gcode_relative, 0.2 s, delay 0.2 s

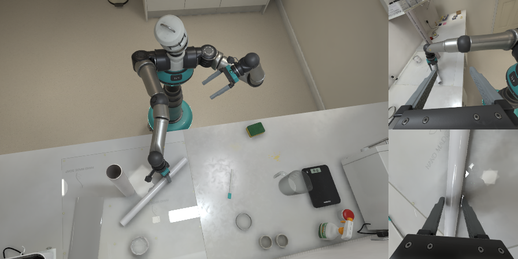R 615 -139 29, 22 19 -96, -77 -57 -29, 42. L 309 100 359, 25 -83 -49, -97 -18 -19, 80. Camera 883 -201 1392, -35 18 -92, 19 98 11

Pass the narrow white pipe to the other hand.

T1 G91 G1 X0.1 Y0.2 Z0.4 A0.0 B0.0 C0.0 S0.3
T2 G91 G1 X0.0 Y0.0 Z0.5
